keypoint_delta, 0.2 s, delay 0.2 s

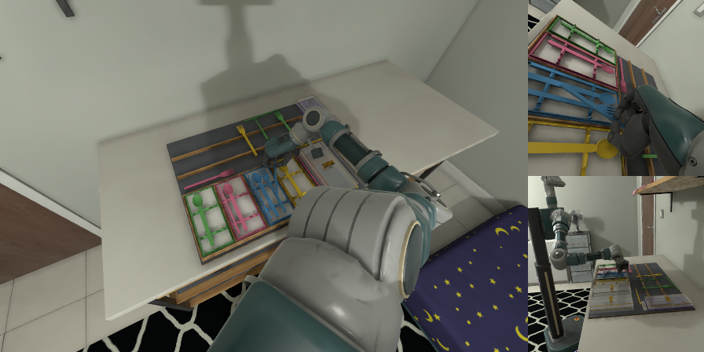R 33 595 452, -9 100 -1, -99 -9 -8, 0, tips 18 36 106, 20 54 108, 7 45 65, -10 42 58, -21 41 53. Base. Head -56 55. Camera 656, 0 82 57, 100 0 0

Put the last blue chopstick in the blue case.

R504506467501500498496498482t501503499i500497499m500500500r500500500l501500500 B500500500 E501500
